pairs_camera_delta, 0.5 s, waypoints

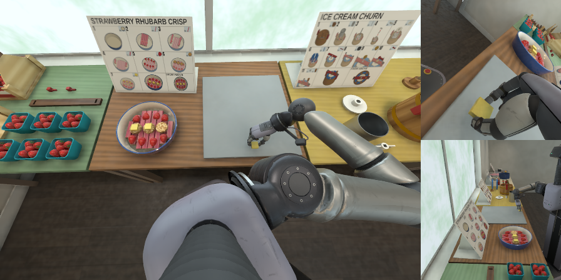R 178 17 563, 0 55 84, -100 1 -1, 14, tips 13 20 104, 13 56 105, 6 37 55, -8 34 49. Base. Head -26 67. Camera 581, 0 -39 -92

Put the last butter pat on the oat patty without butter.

position x=-106 y=-64 z=+3 rotation rx=-0.1 ry=-0.1 rz=+0.0 grip=-14 thumb thumb_x=+0 thumb_y=+7 thumb_z=-1 index index_x=+0 index_y=-7 index_z=-1 middle middle_x=+0 middle_y=+0 middle_z=+1 ring ring_x=+0 ring_y=+1 ring_z=-1 | base forward=+0 left=+0 turn_left=+0.0 | head pan=+0.0 tilt=-0.1
